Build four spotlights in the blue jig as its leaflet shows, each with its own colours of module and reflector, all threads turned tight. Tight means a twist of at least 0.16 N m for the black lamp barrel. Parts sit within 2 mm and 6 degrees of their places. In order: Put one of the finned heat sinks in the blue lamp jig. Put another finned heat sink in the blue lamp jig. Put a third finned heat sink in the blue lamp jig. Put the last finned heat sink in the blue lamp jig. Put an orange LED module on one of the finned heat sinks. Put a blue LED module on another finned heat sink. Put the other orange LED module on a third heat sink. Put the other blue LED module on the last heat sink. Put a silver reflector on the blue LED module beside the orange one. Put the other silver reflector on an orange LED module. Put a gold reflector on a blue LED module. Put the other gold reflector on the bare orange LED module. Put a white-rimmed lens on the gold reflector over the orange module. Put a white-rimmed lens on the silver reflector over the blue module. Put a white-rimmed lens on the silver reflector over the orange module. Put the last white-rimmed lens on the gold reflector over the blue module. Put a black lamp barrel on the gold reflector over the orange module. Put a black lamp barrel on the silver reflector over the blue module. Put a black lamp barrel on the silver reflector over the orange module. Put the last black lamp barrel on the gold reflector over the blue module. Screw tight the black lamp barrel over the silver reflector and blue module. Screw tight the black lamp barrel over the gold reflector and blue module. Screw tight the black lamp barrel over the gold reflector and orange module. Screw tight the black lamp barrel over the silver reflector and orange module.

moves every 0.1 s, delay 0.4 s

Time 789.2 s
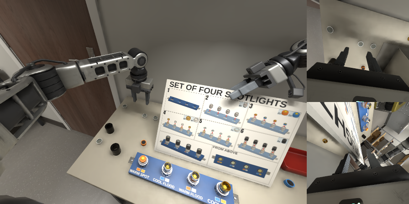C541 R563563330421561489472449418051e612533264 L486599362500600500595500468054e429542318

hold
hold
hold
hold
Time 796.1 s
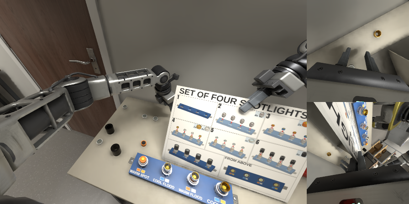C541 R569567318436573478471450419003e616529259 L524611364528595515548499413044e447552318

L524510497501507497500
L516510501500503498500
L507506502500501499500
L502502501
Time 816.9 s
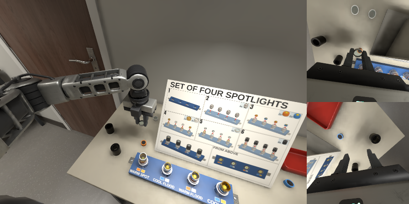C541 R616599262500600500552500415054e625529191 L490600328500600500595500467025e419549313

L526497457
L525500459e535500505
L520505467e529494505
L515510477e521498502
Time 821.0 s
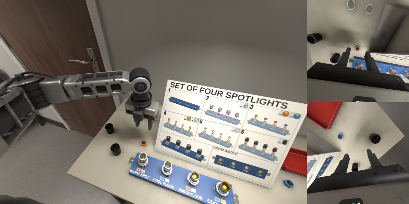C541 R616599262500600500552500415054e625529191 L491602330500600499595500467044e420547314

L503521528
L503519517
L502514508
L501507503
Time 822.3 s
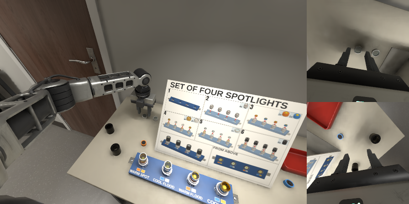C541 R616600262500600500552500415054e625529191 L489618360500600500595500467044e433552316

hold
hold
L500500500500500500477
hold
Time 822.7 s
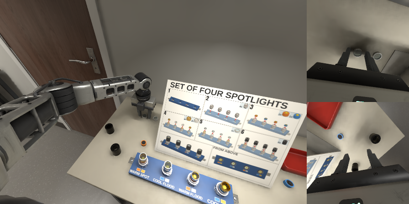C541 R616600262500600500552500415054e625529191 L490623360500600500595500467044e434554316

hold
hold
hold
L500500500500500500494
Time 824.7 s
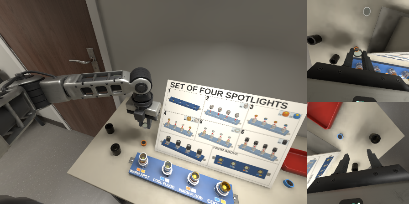C541 R616599262500600500552500415054e625529191 L494600325501600503594500466025e421547314

L540497462
L541499463499499500500
L541501464499499500500
L540503467498500500500
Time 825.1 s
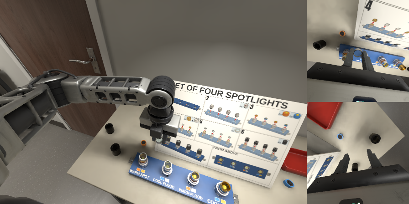C541 R616599261500600500552500415054e625529191 L508596307501600503594500466025e435548318

L533508473498500500500
L524513480
L513516489
L505516496
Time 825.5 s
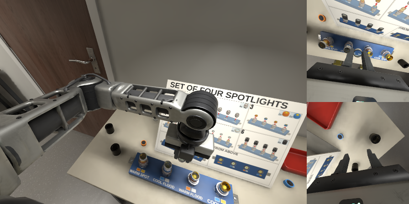C541 R616599262500600500552500415054e625529191 L525596291500600501594500467025e457550318

L500511500
L500504501500500500500
hold
hold
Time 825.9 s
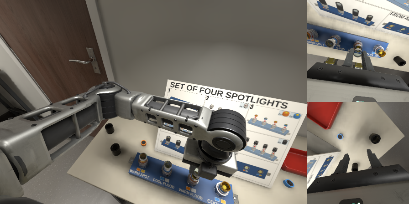C541 R616599262500600500552500415054e625529191 L534601284500600500595500467025e469554314

hold
L500503500
L500505500
L500506500
L500506501
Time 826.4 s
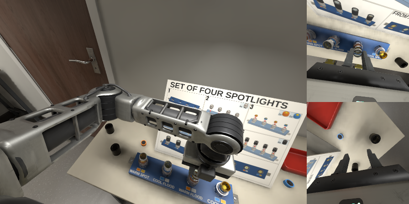C541 R616599261500600500552500415054e625529191 L534603284500600500595500467025e469555314

L500505501
L500503500e500498501
hold
L500501500
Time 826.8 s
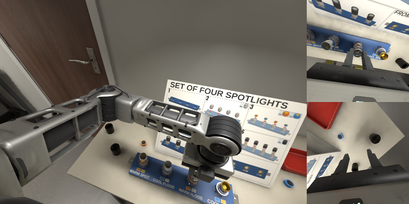C541 R616599261500600500552500415054e625529191 L534605284500600500595500467025e469556313

L500501500
hold
L500501500500500500515
hold
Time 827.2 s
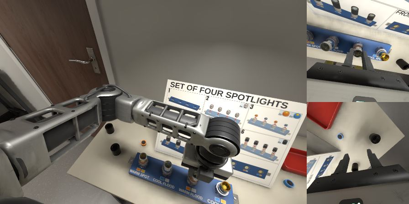C541 R616599262500600500552500415054e625529191 L534606284500600500595500467025e469556313

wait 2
L500498500
L499491501499500500500
L495483504499501501500
L484482512498502501500
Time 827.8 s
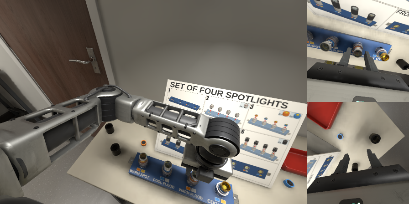C541 R616599261500600500552500415054e625529191 L534606284500600500595500467040e469556313

L472485522497503501504
L463491529497504501500
L459495533498504501500
L458498535498503501500
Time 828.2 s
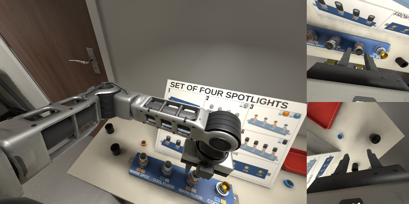C541 R616599261500600500552500415054e625529191 L533602285499600499594500466040e468554314

L459499537498502501500
L460502538497502502500
L461503539497503502500e460489496
L463505540498503501500e465491494
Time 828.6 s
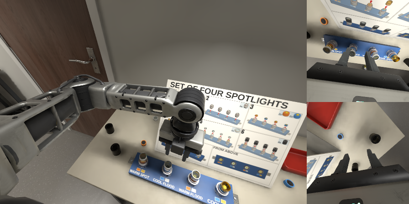C541 R616599261500600500552500415054e625529191 L517598298498600495592500462044e451551318

L465506542498503501500e473493494
L470508545497503502500
L477510548497503502500
L489513550497503502500
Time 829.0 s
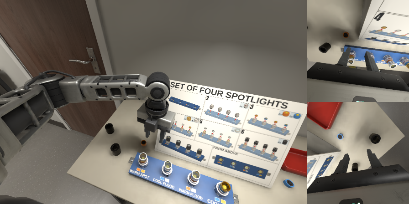C541 R616599261500600500552500415054e625529191 L500599314496600491591500458044e432548317

L502516549497504502500
L518518544497505502500
L531518537498505502500
L535518526499506502500
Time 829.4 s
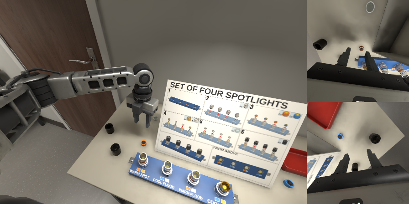C541 R616599261500600500552500415054e625529191 L488603334494599487589500455044e424546315

L532519517500506501500
L522519510500504500500
L511517506500502500500
L504510503
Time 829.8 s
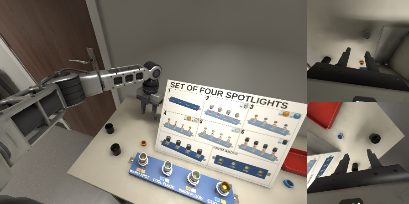C541 R616599261500600500552500415054e625529191 L497610351490598482586499449044e441548319

L502504501501501500500
hold
hold
L500500500
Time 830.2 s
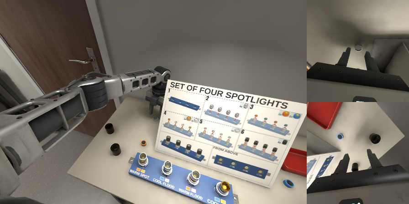C541 R616599261500600500552500415054e625529191 L504618356489598482583499445044e457550318

hold
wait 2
L500508500
L499514500
L499513500
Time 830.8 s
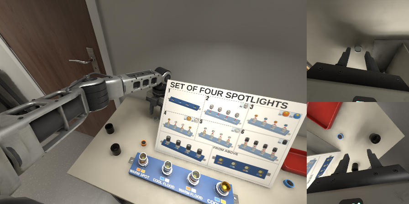C541 R616599261500600500552500415054e625529191 L504618356488598483583500444044e458551318

L500507501
L500504500
hold
L500500500
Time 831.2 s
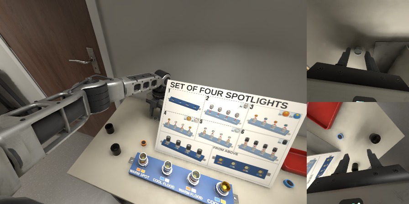C541 R616599261500600500552500415054e625529191 L504622356488598482583500444044e459552317

L500500500500500500477
hold
L500500500
hold
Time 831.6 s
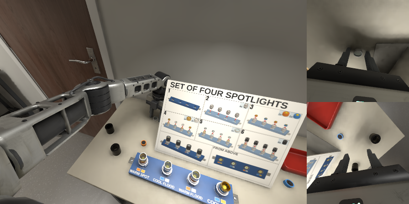C541 R616599261500600500552500415054e625529191 L504623356489598483583500444044e460553317

hold
L500500500500500500494
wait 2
L499489500500499500500
L496478498500497500500
L486472492501494499500e465487507
L475472484502493499500
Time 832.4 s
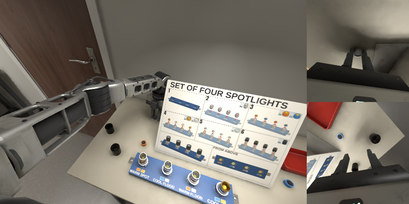C541 R616599261500600500552500415054e625529191 L504623356488598483583500444025e460553317

L468473473502492499500
L469474465501492499500
L478476457500492499500
L490477452500492500500
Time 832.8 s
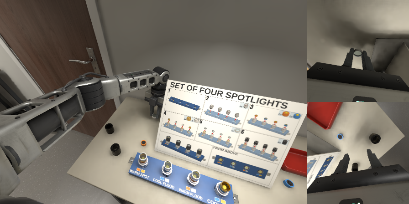C541 R616600261500600500552500415054e625529191 L501616354490598483585500448025e452550318

L505481450500493500500
L518484451500493500500e501497501
L529488454499494500500
L536491457499495500500
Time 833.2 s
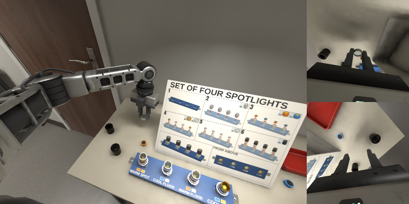C541 R616600261500600500552500415054e625529191 L490605341493599485591500458025e429547317

L540494460499495500500
L543495463499495500500
L544496465499495500500
L545497466499495500500
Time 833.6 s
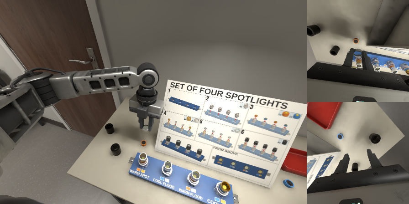C541 R616600262500600500552500415054e625529192 L496598321495599486594500467025e427546317

L546499467499495500500
L547500469499496500500e549500495
L547501469499496500500
L547502470499495499500
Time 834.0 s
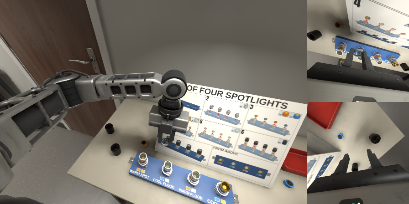C541 R616600261500600500552500415054e625529191 L513595304495599484597500474025e444549319

L547504471499494499500
L544506473499494500500
L536509477499494500500
L527512483498494499500
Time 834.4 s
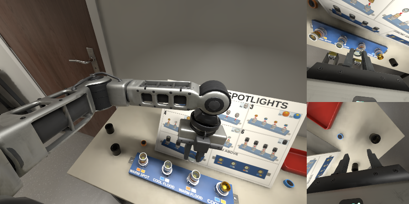C541 R616599261500600500552500415054e625529191 L533595291495598482598501480025e466549316

L515515491
L506515497500498500500
L501510499500499500500
L500504500
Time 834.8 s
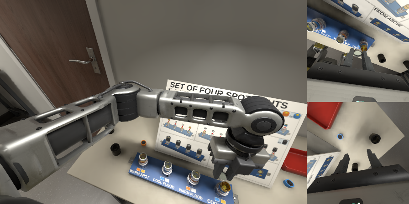C541 R616599262500600500552500415054e625529191 L551597279497598480599501489025e484551309

hold
hold
hold
L500503501
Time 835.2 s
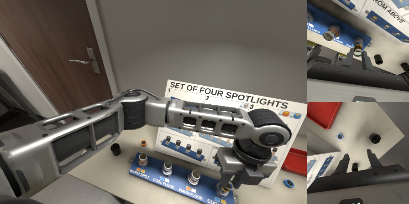C541 R616599262500600500552500415054e625529191 L556603276498598479600501493025e487554305

L500505501
L500506501
L500505500
L500505500
L500504500
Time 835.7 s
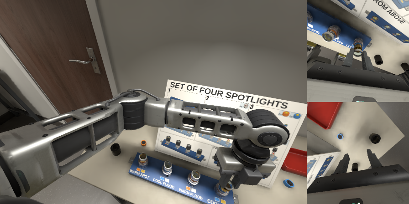C541 R616599261500600500552500415054e625529191 L556604277498598479600500493025e487554306

hold
hold
L500501499
hold
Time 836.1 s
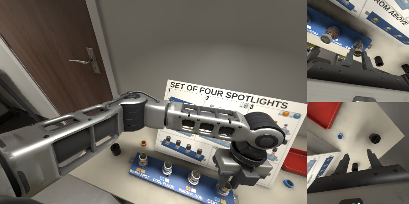C541 R616599261500600500552500415054e625529191 L556606277498598479600500493025e486555305

hold
L500501499500500500515
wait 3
L499495500
L497485501501501500500
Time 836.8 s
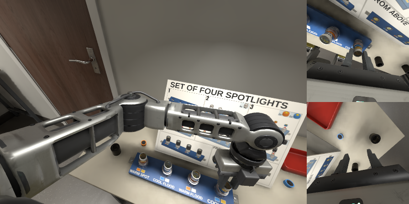C541 R616599261500600500552500415054e625529191 L556606277498598479600500493040e486556305

L488480505502502500500
L474482509503504500500e479489516
L461487514503504500514e465492521
L452491516503504500500
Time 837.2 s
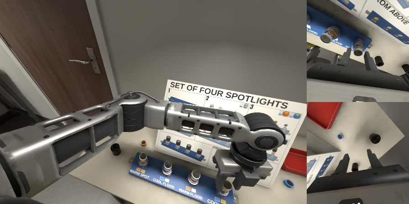C541 R616599261500600500552500415054e625529191 L555605276498598479600500493040e486555305

L448495518503504500500
L447497518502504500500
L448499517502503500500
L448501517502503500500
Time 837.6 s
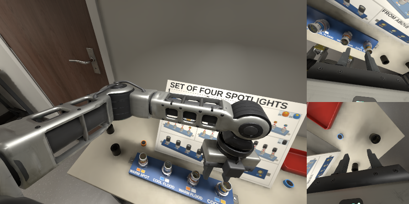C541 R616600261500600500552500415054e625529191 L543598281498599484599500488054e478552311

L447502518502503500500
L447503518502503500500
L448504517503503500500e443491494
L448504517503504500500
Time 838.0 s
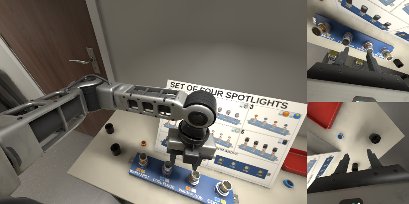C541 R616599261500600500552500415054e625529191 L521597288498599488599500483054e457551318

L448505518503504500500
L448507518502503500500
L449509518502503500500
L450511519503504500500
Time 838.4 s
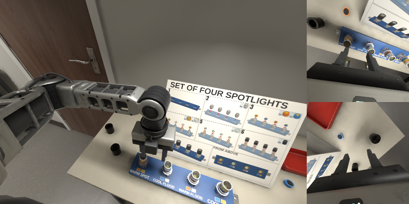C541 R616599261500600500552500415054e625529191 L498598296499600492598499478054e432549317

L455515518503504500500
L463518518503504500500
L475518515503503500500
L488517511502502500500
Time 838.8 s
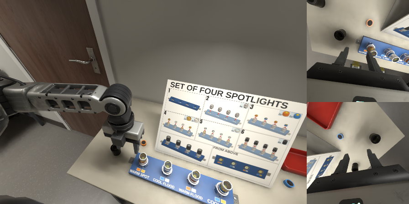C541 R616599261500600500552500415054e625529191 L476601304499600495596499473054e407546307

L497513507
L500507504
hold
hold
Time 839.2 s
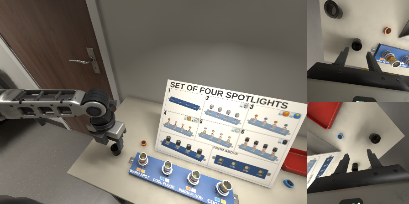C541 R616599261500600500552500415054e625529191 L463608310500600499595500468054e393543296

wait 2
L500509500
L500519500
L500521500
L500517500
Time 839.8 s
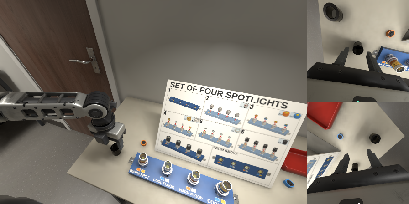C541 R616599261500600500552500415054e625529191 L462611312499600500595500468054e393544296

L501512500
L500507500
L500503500
hold
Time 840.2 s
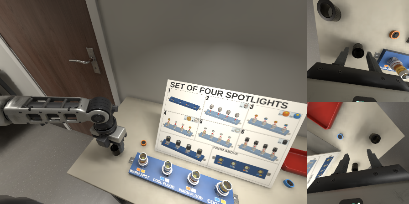C541 R616599261500600500552500415054e625529191 L462617312499600500595500468054e394546296

L500500500
L500500500500500499475
Le500496501
L500500500500500500500
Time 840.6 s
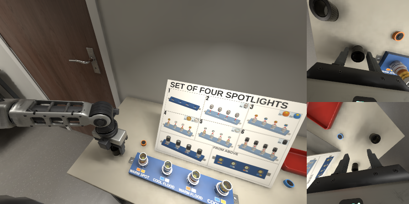C541 R616599261500600500552500415054e625529191 L462621312499600500595500468054e395548296

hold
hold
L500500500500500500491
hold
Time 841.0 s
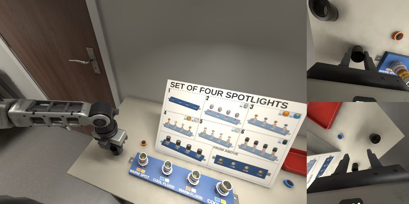C541 R616599262500600500552500415054e625529191 L462621312500600500595500468035e395547296

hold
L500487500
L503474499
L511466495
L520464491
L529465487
